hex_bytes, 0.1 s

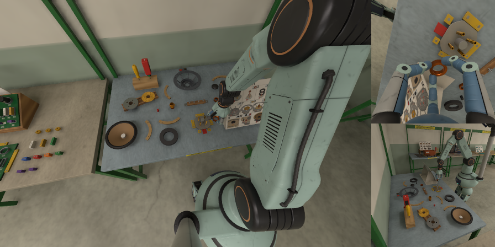R 189 639 381, 1 100 -1, -19 1 98, 29, tips 0 -12 145, 25 14 147, -24 14 147. Base. Camera 751, 0 87 48, 100 0 0

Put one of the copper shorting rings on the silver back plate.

8D289882B801803812E668007FB80F80080080080D8067F8800800800
